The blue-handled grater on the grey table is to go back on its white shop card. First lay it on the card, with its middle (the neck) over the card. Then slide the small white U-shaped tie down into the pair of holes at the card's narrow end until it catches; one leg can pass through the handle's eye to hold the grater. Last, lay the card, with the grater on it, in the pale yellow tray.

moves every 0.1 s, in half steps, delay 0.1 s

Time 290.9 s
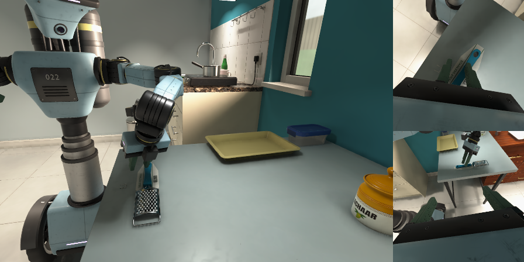C520 R370528368584553515524490403110e278553384 L459576372464586535580509560032e476519426

L485492491498464509500
L485492491499464511500
L485494491501464512500
L487494491501466512500
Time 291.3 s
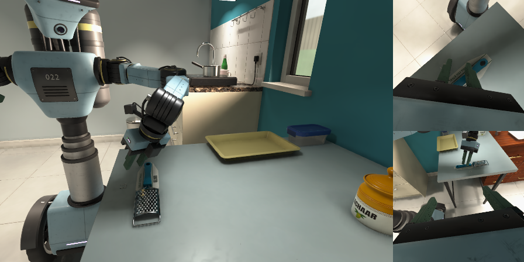C520 R370528368584553515524490403110e278553384 L456574370450584522560515579032e480520431

L489496488502466514500
L491496488502466514500
L493500489504466515500
L493500489504466515500
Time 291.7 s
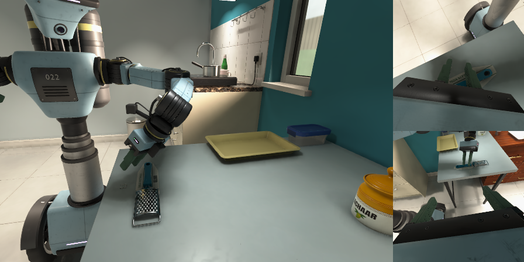C520 R370528368584553515524490403110e278553384 L453574368438578509536518591032e483521436

L495500487505466517500
L495500489505468519500
L497502488507468519500
L499504488507470519500
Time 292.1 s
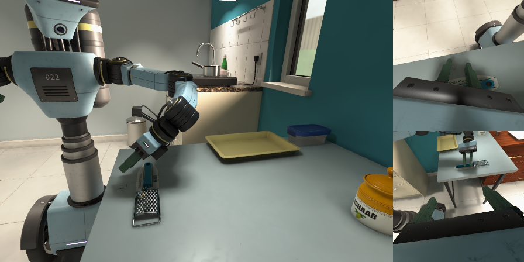C520 R370528368584553515524490403110e278553384 L452574366428569496510517598032e485524441

L501506489507470521500
L503506489508470523500e506508517
L505504488508470523500
L505504488508472523500
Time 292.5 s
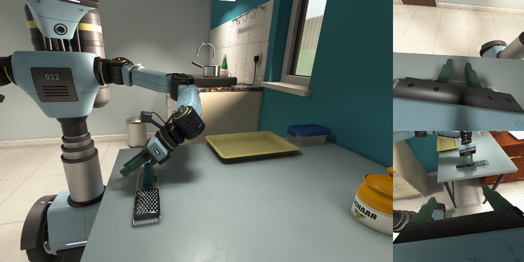C520 R370528368584553515524490403110e278553384 L453575363420558482485510598032e487527445

L506508490508474523500
L510508491508476523500
L507504494504484515500
hold
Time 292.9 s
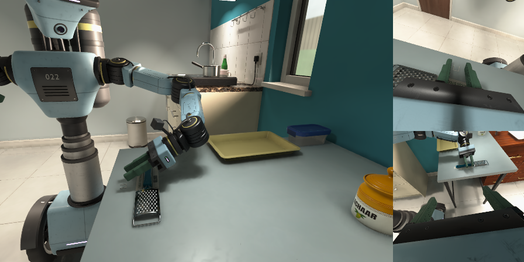C520 R370528368584553515524490403110e278553384 L454576361416546470466500594032e488530448

hold
hold
L494512500502502499500
L489522497502506499497
L489528497499506498500
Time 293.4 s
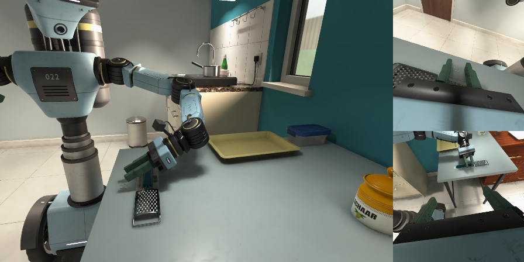C520 R370528368584553515524490403110e278552384 L454577361416545469466500594032e488531448

L491524496499504498500
L494522500
L498518501
L502510499
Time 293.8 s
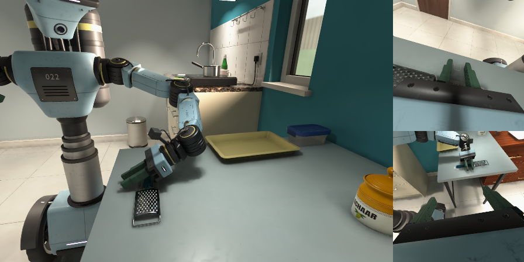C520 R370528368584553515524490403110e278552384 L452582361416546472469500595029e486533445

hold
hold
hold
L501502498500500500496
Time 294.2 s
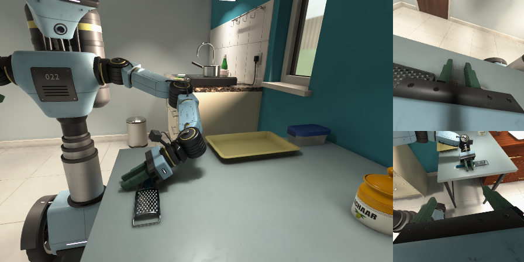C520 R370528368584553515524490403110e278552384 L452583361415545472469500595029e485534445

hold
L501502498499500498496
hold
L501502498499498498496
